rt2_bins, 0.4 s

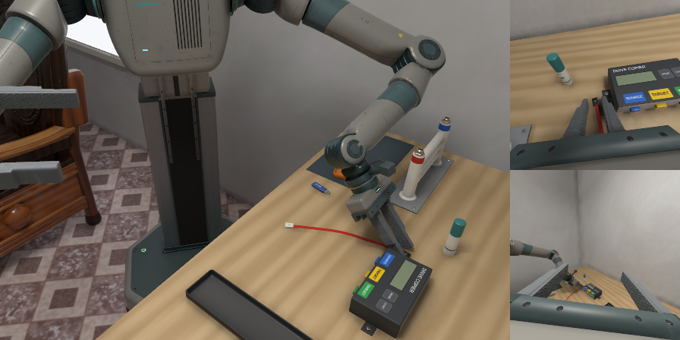R 691 -151 462, 4 100 -7, 99 -5 -15, 128. L 578 455 17, 51 43 -74, 65 -76 0, 31. Camera 1172 -12 728, -79 17 -59, 20 98 0

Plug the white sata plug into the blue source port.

0 128 128 128 128 128 128 0 120 119 143 119 140 78 186
